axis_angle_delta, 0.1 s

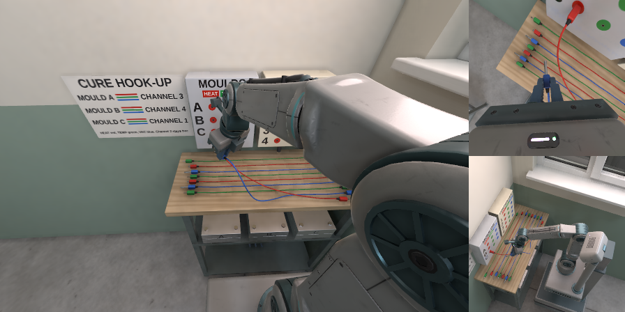R 439 160 174, 28 23 -93, 62 -78 -1, 13. Base. Camera 8 146 539, 76 -4 -65, -6 -100 0

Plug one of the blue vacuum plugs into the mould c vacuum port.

position: 2.1 -2.9 1.1; rotation: 0.09 -0.23 -0.97 15.6; gripper: 0.0
base: 0.0 0.0 0.0
